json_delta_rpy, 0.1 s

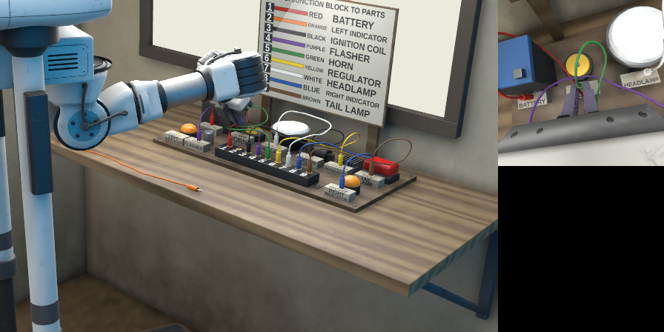R 827 378 65, 53 19 -83, 35 -94 1, 10. Base. Camera -218 -1372 727, 49 80 -36, 86 -51 5

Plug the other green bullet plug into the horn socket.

{"arm": {"position": {"x": 0.0, "y": -0.1, "z": -2.4}, "grip": 0.00}}
